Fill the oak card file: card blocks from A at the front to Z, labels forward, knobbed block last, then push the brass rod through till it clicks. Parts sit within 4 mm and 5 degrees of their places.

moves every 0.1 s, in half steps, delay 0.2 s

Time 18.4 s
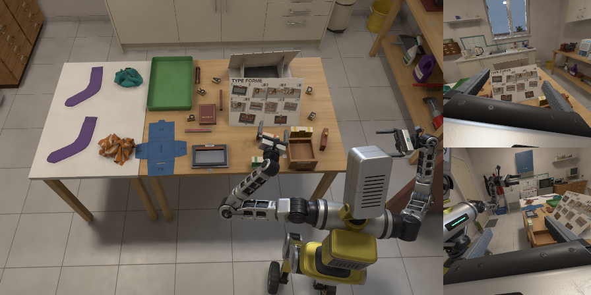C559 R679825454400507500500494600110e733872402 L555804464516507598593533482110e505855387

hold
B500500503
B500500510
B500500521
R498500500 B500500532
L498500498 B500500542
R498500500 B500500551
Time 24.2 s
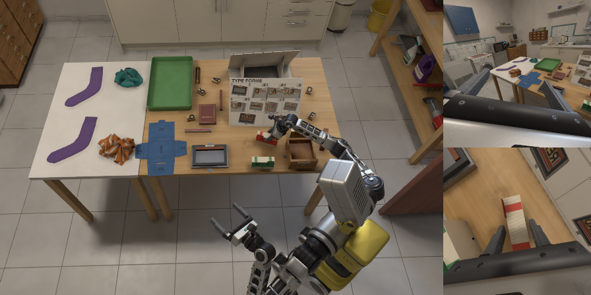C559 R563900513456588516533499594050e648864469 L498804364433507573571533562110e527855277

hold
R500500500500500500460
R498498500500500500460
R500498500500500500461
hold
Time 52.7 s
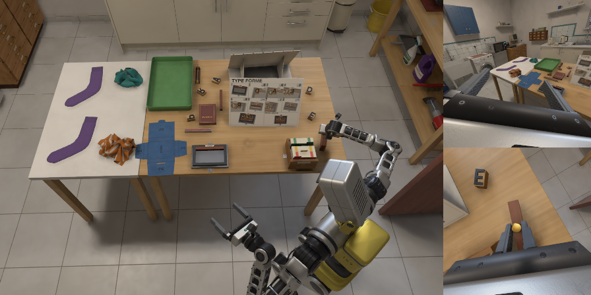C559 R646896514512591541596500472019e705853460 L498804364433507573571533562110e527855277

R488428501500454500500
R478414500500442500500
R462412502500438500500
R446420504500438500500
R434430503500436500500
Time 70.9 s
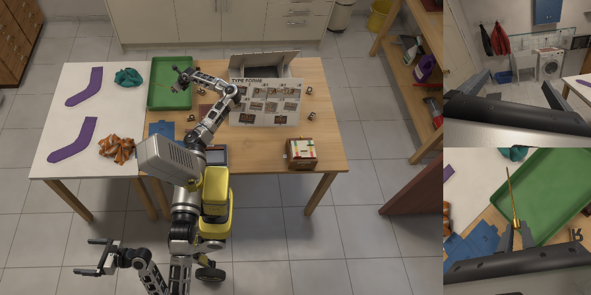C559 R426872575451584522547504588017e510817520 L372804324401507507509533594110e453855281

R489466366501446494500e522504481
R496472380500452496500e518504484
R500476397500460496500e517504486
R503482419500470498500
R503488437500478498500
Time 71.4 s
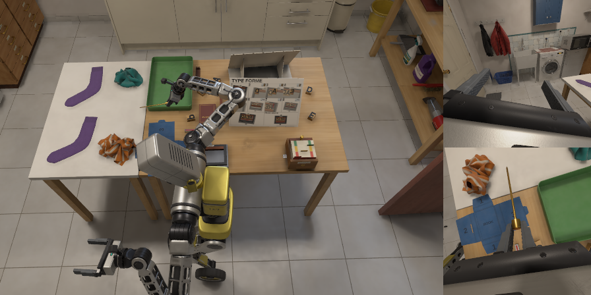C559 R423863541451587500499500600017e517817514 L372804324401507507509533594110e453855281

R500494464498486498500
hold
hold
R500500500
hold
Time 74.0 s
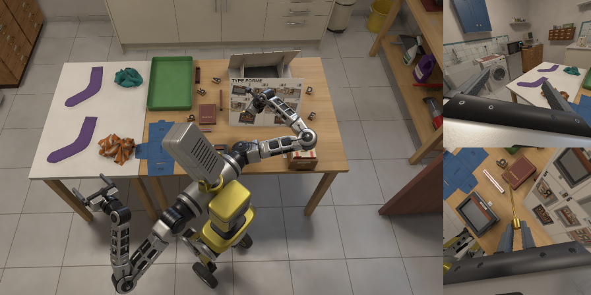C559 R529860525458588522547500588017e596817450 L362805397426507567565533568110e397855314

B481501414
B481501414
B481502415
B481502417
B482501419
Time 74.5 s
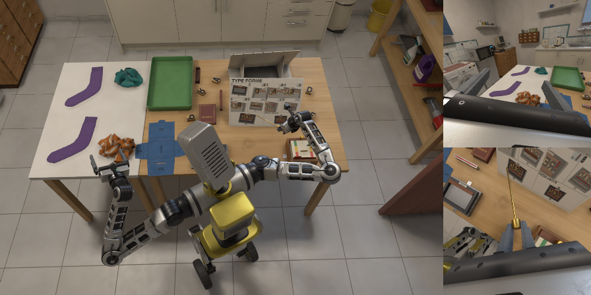C559 R577860496468588535575500566017e614817407 L376805433454507589585533541110e381855341

B482501422
B483501425
B484501429
B485501433
B486501438
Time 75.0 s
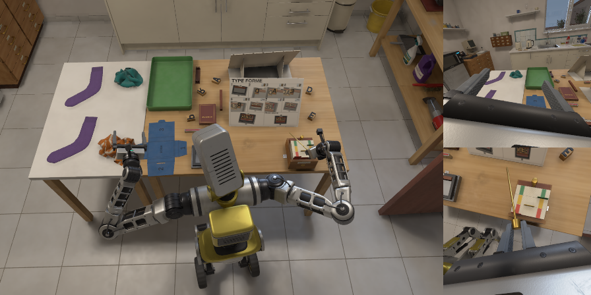C559 R606860463479588542590500544017e617817363 L395805457479507598593533517110e375855369

L498500498 B487501442
R498500500 B488500447
B490500452
B491500458
R500500502 B492501464
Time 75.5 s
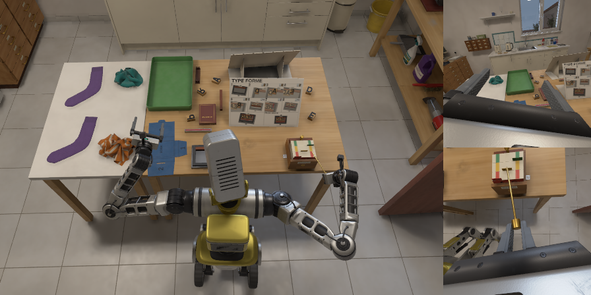C559 R624860426490588546598500520017e610817331 L418805473505507600594533493110e377855391

B493500471
B495500477
R500500502 L500500500 B496500483
R498500502500498500500 L498500498 B498500490
hold
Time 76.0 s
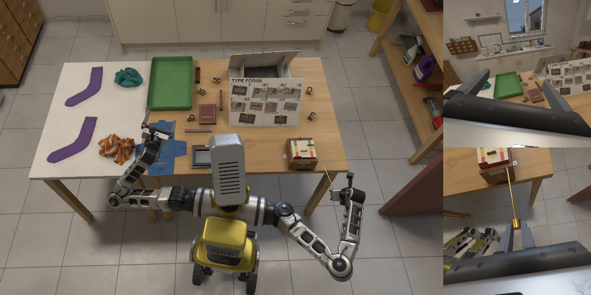C559 R629860407496588547600500507017e604817314 L431805479517507598593533482110e380855402

R500500502
hold
hold
R498502500
R491522507502500504500
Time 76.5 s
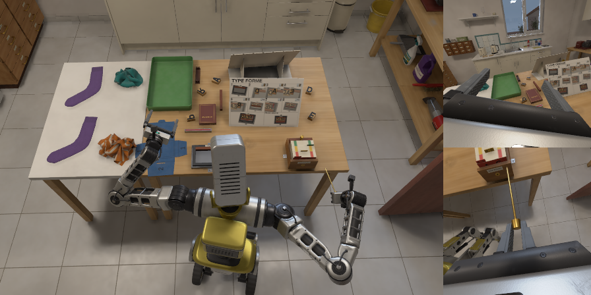C559 R629860404497588547600500506017e603817312 L432805479519507598592533480110e380855404

R481544514505502508500
R472568521507502511500
R467584526510502513500
R463592530512504515500
R461592531512504515500
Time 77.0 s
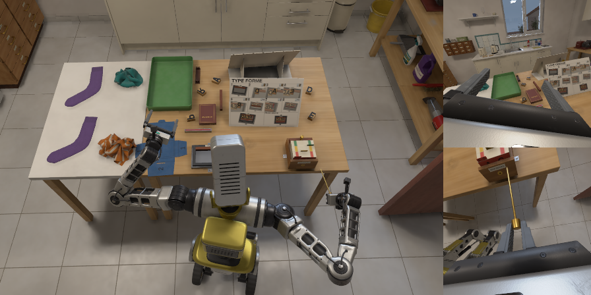C559 R625871408492586551600506505017e604818312 L432805479519507598592533480110e380855404

R461592529510502515500e531520521
R463594528510502515500e537524526
R463592530510504515500e542526535
R465586530510504513500e543528539
R475560529507502509500e537522538
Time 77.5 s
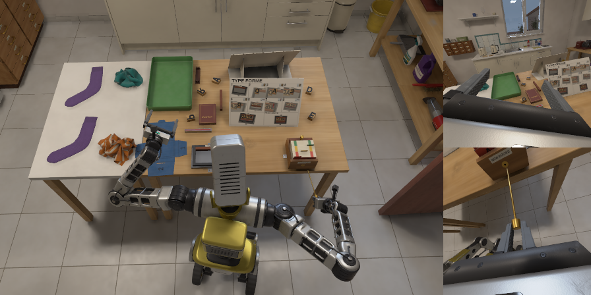C559 R615896416481578559598520504017e611824317 L432804479519507598592533480110e380855404

R487530528
R495510523
R498502518
hold
hold
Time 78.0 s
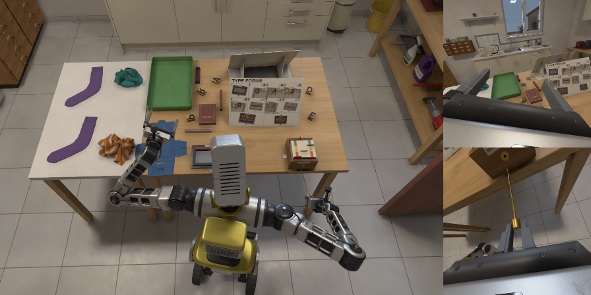C559 R610907423478575562597525504017e620828327 L432805479519507598592533480110e380855404

hold
R500498502504502502500
R500498502508504501500
R500500502512504501500
R500500502512502501500
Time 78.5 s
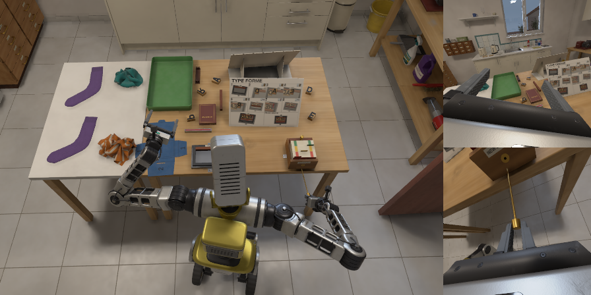C559 R610907424478574564597526503017e621828328 L432805479519507598592533480110e380855404

R500498502510502501500
R498500502508502501500
R498500500506502501500
hold
R500498500502500500500
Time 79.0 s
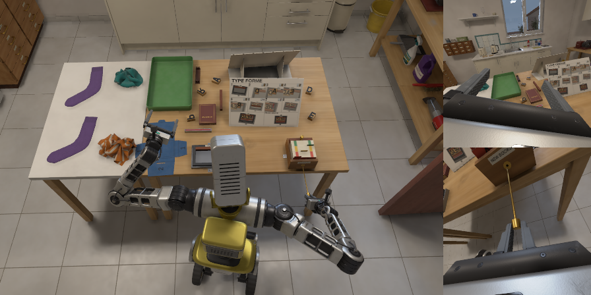C559 R610907425479567571596526503017e619831325 L432805479519507598592533480110e380855404

hold
R500500500
hold
hold
R500500502500502500500
R498502504
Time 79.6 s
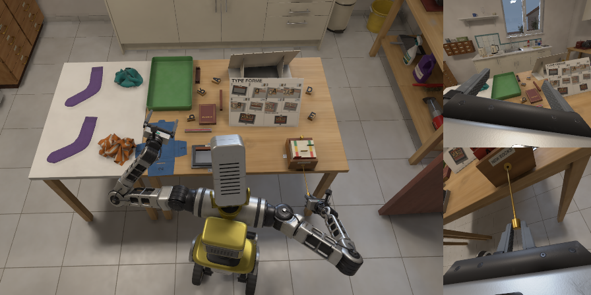C559 R610907424479566572596526503017e618832324 L432805479519507598592533480110e380855404

R499502506498502500500
R499500508
R499500508
R501498508
R501500508
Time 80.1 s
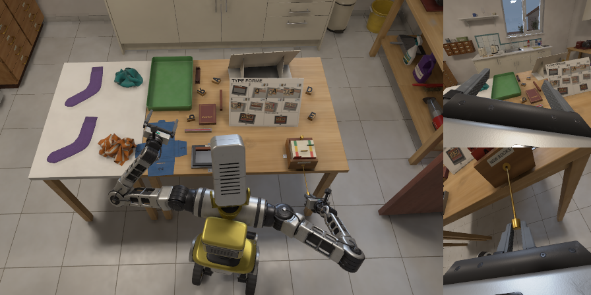C559 R610907426480567571596526502017e620830326 L432805479519507598592533480110e380855404

R499500508
R499500508
R501500508
hold
hold
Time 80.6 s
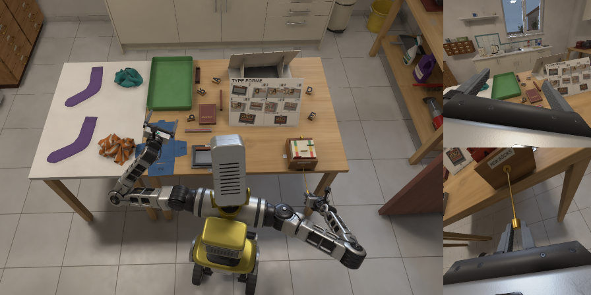C559 R610907428480567571596526502017e622829329 L432805479519507598592533480110e380855404

hold
R500498514502500498500
R499498530
R499498544
R498500551
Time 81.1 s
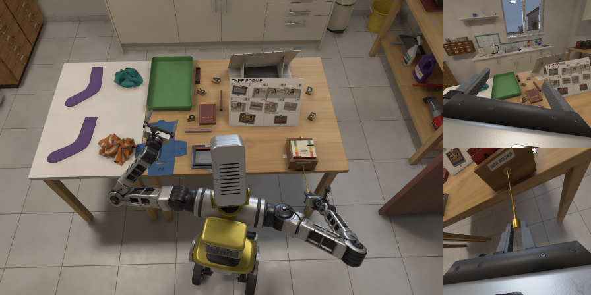C559 R610907429481567572597526502017e623829331 L432804479519507598592533480110e380855404

R498500553
R500498554
R500498556
R500498556
R500498554
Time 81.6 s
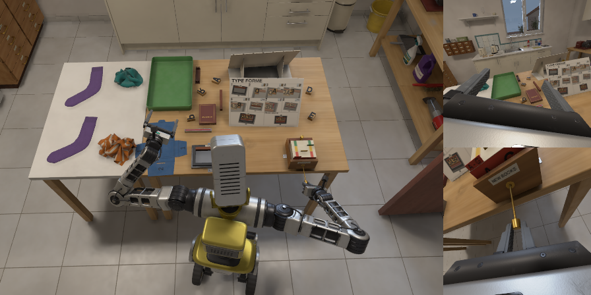C559 R609907444481567572597525502017e629831343 L432804479519507598592533480110e380855404

R500498552
R500498550
R499500544
R500500536
R501498530
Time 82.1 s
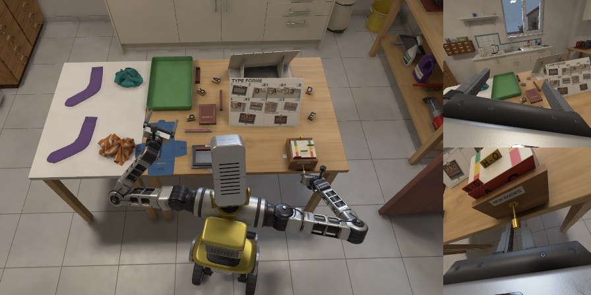C559 R609907458481567572597525502017e633837355 L432805479519507598592533480110e380855404

R501498526
R498500522
R500500516
R499500512
R501498510
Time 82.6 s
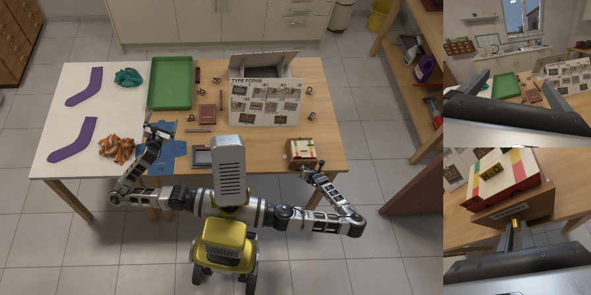C559 R609907465481567572597525502017e634839362 L432805479519507598592533480110e380855404

R501498510
hold
hold
R500498502
R500498496
R499498494
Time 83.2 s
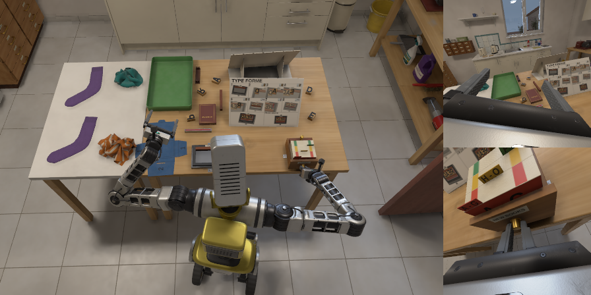C559 R609907467481567571597525502017e634840364 L432804479519507598592533480110e380855404

R499498492
R499498490
hold
hold
R500498498500500500500
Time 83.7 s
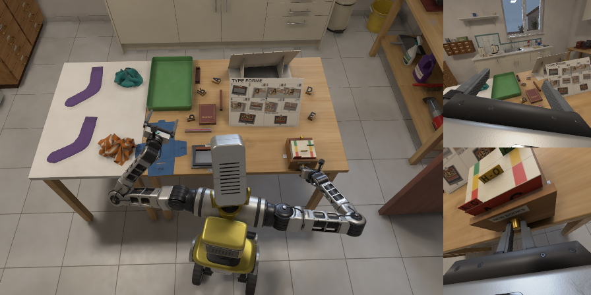C559 R609907467481567572597525502017e634840363 L432805480519507598592533480110e380855404

hold
hold
hold
R500500500
hold
hold
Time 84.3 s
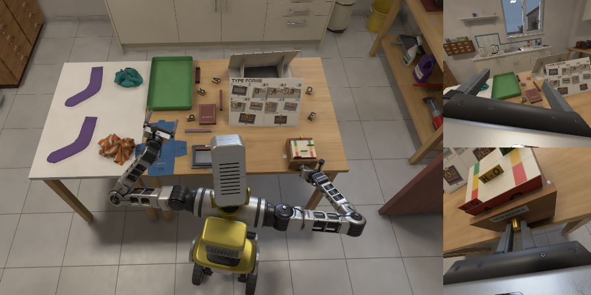C559 R609907467481567572597525502017e634840363 L432805480519507598592533480110e380855404

hold
R500500500500500500523
R500498496
R499498492
R501498492
hold
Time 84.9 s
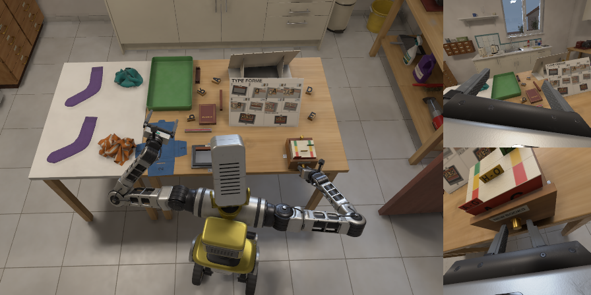C559 R609907466481567572597525502040e634840363 L432805479519507598592533480110e380855404

hold
R498500500498500500507
R501492492
R504480481500498500510
R510462467
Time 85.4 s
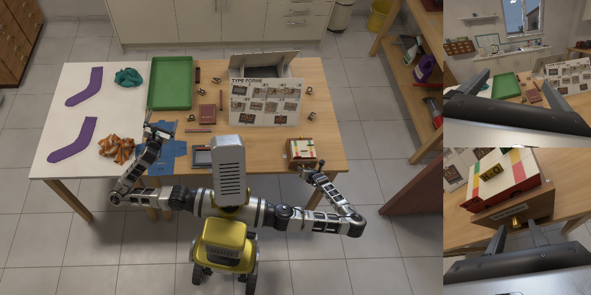C559 R609907465481567572597525502047e634839362 L432805479519507598592533480110e380855404

R511446456500500500507
R511432454
R509422459500500500504
R508422463
R507430469
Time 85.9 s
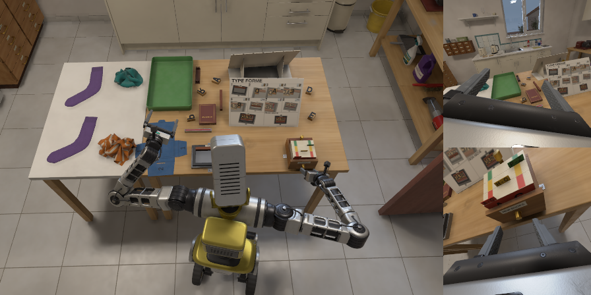C559 R611893455481567572597525502068e632834350 L432804479519507598592533480110e380855404

R505442475
R504456481
R503472490
R502490496500500502503
hold
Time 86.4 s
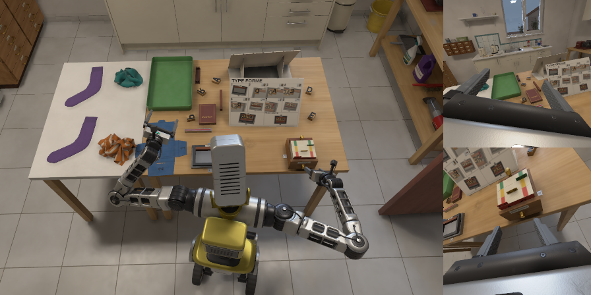C559 R613878448481567572597525502068e627830338 L432805479519507598592533480110e380855404

R500500500500500500500
hold
hold
hold
hold
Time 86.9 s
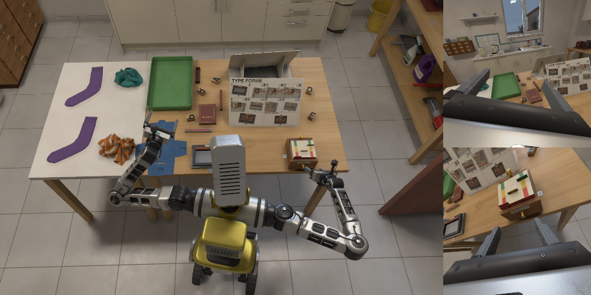C559 R613877448481567572597525502071e627830337 L432805479519507598592533480110e380855404

hold
hold
hold
hold
hold
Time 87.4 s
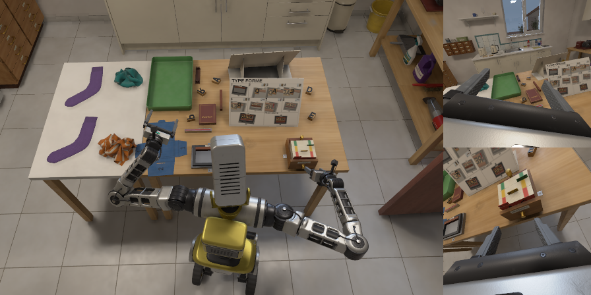C559 R613877448481567572597525502071e627830337 L432804479519507598592533480110e380855404

hold
hold
hold
hold
hold
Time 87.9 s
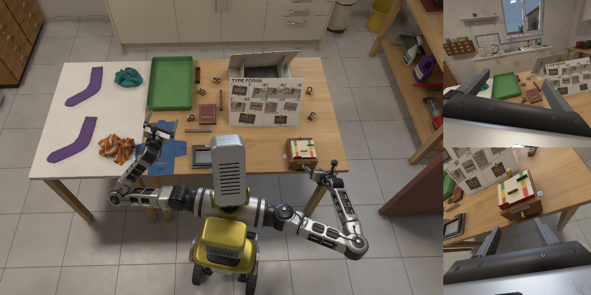C559 R613877448481567572597525502071e627830337 L432804479519507598592533480110e380855404

done
